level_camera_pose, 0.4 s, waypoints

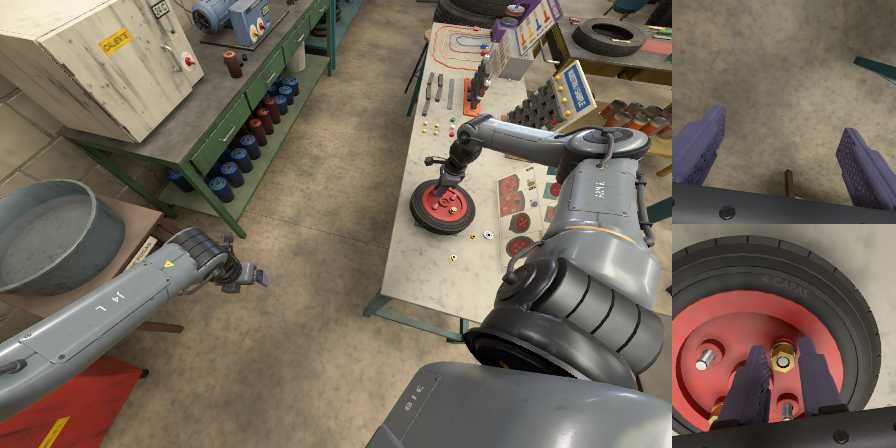R 408 722 537, 0 100 0, 17 0 99, 27. L -257 658 160, 3 100 3, 100 -3 2, 94. Base. Camera 818, 0 88 47, 100 0 0
R602681384500600500517500599027 L436664290503600503600497502094 B500500500

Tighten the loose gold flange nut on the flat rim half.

R602681384500600500517500598000
